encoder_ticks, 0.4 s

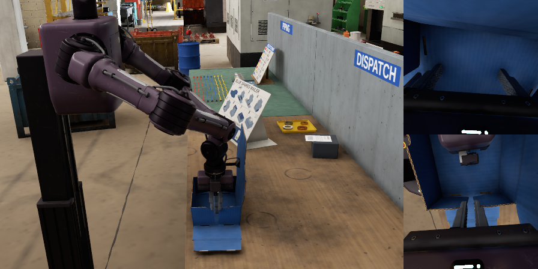R joints 67 31 -102 90 -62 -18 57, 424 -107 79, 1 6 -100, 100 -3 0, 13. L joints 50 13 -85 65 -66 -33 132, 432 36 15, 1 0 -100, 0 -100 0, 109. Torso joints 906. Base. Camera 370 -1314 759, 1 94 -34, 100 -3 -4
2810,2401,882,3067,1343,1845,2700,13,2613,2201,1078,2787,1301,1678,3556,109,906,0,0,2048

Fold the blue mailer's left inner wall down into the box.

2806,2400,880,3064,1349,1842,2698,14,2632,2241,1112,2885,1215,1662,3616,76,906,0,0,2048
